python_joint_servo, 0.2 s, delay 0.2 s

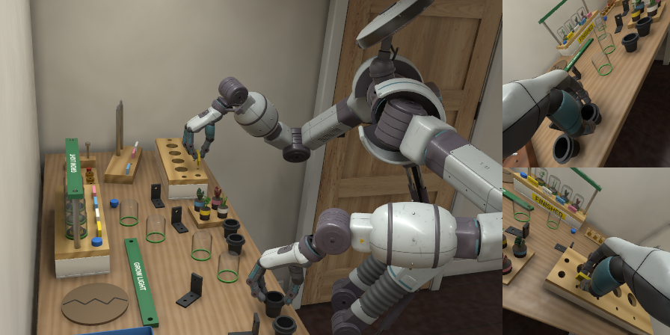R joints 59 27 -30 118 36 -96 22, 681 -82 1000, 0 0 -100, 92 40 0, 4, tips 22 46 153, 33 72 154, 9 70 155. L joints 124 129 -117 131 75 -44 -4, 338 563 918, 0 0 -100, -99 13 0, 42, tips 22 -26 153, 34 -89 154, 9 -88 154. Torso joints 483. Base. Camera 326 1684 1732, 8 -92 -39, -99 -13 9
right.servo_j([1.036, 0.465, -0.526, 2.068, 0.625, -1.675, 0.376])
right.gripper.move(0.004)
right.move_thumb(0.022, 0.046, 0.153)
right.move_index(0.033, 0.072, 0.154)
right.move_middle(0.009, 0.070, 0.155)
left.servo_j([2.157, 2.253, -2.038, 2.287, 1.311, -0.769, -0.066])
left.gripper.move(0.042)
left.move_thumb(0.022, -0.026, 0.153)
left.move_index(0.034, -0.089, 0.154)
left.move_middle(0.009, -0.088, 0.154)
torso.move(0.483)
base.move(0.000, 0.000, 0.000)

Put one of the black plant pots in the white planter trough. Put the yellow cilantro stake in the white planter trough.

right.servo_j([1.015, 0.474, -0.518, 2.075, 0.631, -1.635, 0.355])
right.gripper.move(0.000)
right.move_thumb(0.023, 0.057, 0.149)
right.move_index(0.032, 0.066, 0.152)
right.move_middle(0.008, 0.065, 0.153)
left.servo_j([2.157, 2.252, -2.040, 2.286, 1.311, -0.768, -0.066])
left.gripper.move(0.027)
left.move_thumb(0.022, -0.036, 0.151)
left.move_index(0.033, -0.084, 0.154)
left.move_middle(0.009, -0.084, 0.153)
